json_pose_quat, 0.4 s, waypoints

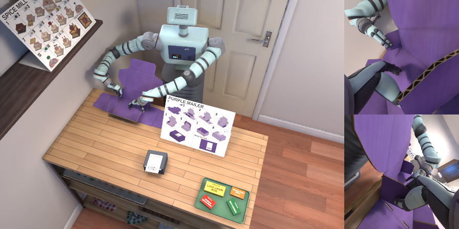R 360 -406 944, 13 15 -98, 21 96 17, 0, tips 13 32 104, 16 42 105, 4 43 104. L 436 -265 903, 8 -4 -100, 22 97 -2, 81, tips 13 10 102, 18 -89 104, 3 -90 105. Base. Camera 1622 237 2446, -60 -13 -79, -17 98 -3
{"right": {"position": [0.360, -0.406, 0.944], "rotation": [0.057, 0.113, 0.989, 0.081], "gripper": 0.000, "thumb": [0.013, 0.032, 0.104], "index": [0.016, 0.042, 0.105], "middle": [0.004, 0.043, 0.104]}, "left": {"position": [0.436, -0.265, 0.903], "rotation": [0.044, 0.111, 0.993, -0.017], "gripper": 0.081, "thumb": [0.013, 0.010, 0.102], "index": [0.018, -0.089, 0.104], "middle": [0.003, -0.090, 0.105]}, "base": [0.000, 0.000, 0.000]}

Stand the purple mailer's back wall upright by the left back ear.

{"right": {"position": [0.361, -0.407, 0.942], "rotation": [0.059, 0.113, 0.989, 0.081], "thumb": [0.015, 0.050, 0.096], "index": [0.016, 0.028, 0.098], "middle": [0.003, 0.038, 0.101]}, "left": {"position": [0.437, -0.266, 0.915], "rotation": [0.042, 0.110, 0.993, -0.012], "gripper": 0.071, "thumb": [0.014, -0.003, 0.105], "index": [0.018, -0.079, 0.105], "middle": [0.003, -0.084, 0.105]}}
